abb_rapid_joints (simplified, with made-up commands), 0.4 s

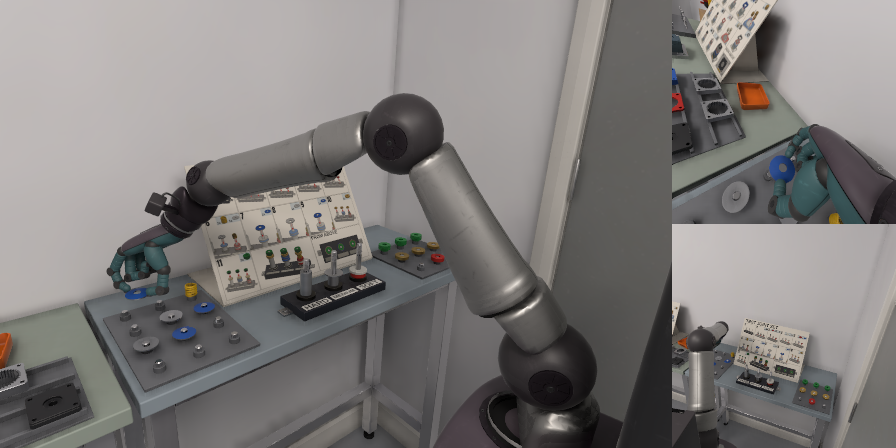R joints -21 37 -10 72 38 42 -27, 658 253 63, -11 24 -96, 90 43 0, 20, tips 17 22 107, 17 70 108, 6 45 65, -10 42 57, -22 41 52. Torso joints 486. Base. Camera -28 547 428, 61 -73 -32, -76 -64 3
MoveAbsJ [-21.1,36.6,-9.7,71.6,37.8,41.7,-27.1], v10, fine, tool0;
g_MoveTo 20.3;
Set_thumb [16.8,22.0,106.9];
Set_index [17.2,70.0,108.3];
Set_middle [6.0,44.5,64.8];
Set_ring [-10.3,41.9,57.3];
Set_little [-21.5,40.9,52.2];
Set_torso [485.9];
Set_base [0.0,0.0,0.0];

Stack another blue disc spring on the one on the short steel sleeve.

MoveAbsJ [-15.8,24.2,-12.0,82.1,36.7,45.0,-28.7], v300, fine, tool0;
g_MoveTo 5.2;
Set_thumb [16.5,25.3,105.5];
Set_index [17.9,65.2,106.4];
Set_middle [6.0,44.6,64.9];
Set_ring [-10.5,42.1,56.9];
Set_little [-21.1,41.0,52.2];
